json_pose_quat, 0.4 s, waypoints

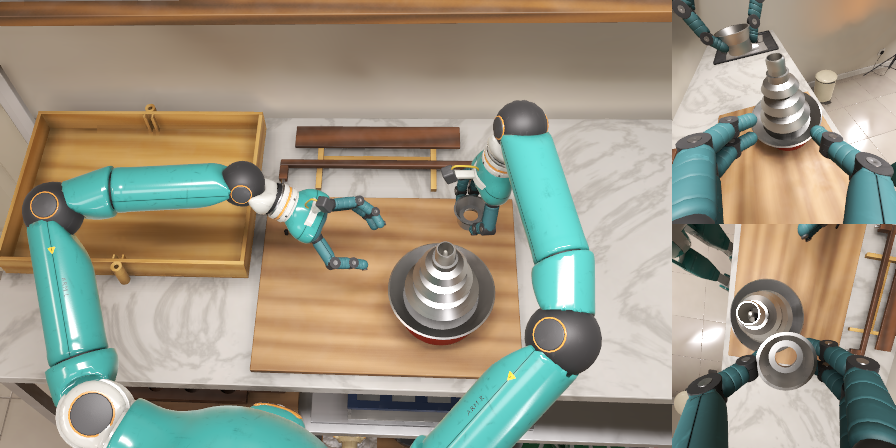R 543 -232 1142, -8 20 -98, 90 43 1, 35, tips 0 -25 144, 12 26 146, -12 26 147. L 474 -72 1095, 5 -85 -53, -99 5 -16, 58, tips 0 38 145, 12 -37 146, -12 -38 147. Base. Camera -143 -283 2282, 46 20 -86, 28 -96 -7
{"right": {"position": [0.543, -0.232, 1.142], "rotation": [0.087, -0.531, -0.841, -0.062], "gripper": 0.035, "thumb": [0.000, -0.025, 0.144], "index": [0.012, 0.026, 0.146], "middle": [-0.012, 0.026, 0.147]}, "left": {"position": [0.474, -0.072, 1.095], "rotation": [0.296, 0.574, -0.661, 0.382], "gripper": 0.058, "thumb": [0.000, 0.038, 0.145], "index": [0.012, -0.037, 0.146], "middle": [-0.012, -0.038, 0.147]}, "base": [0.000, 0.000, 0.000]}

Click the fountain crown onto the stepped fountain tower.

{"right": {"position": [0.493, -0.220, 1.147], "rotation": [0.090, -0.531, -0.841, -0.061], "gripper": 0.020, "thumb": [0.000, -0.010, 0.139], "index": [0.012, 0.012, 0.142], "middle": [-0.012, 0.012, 0.142]}, "left": {"position": [0.474, -0.073, 1.095], "index": [0.012, -0.038, 0.146], "middle": [-0.012, -0.037, 0.147]}}
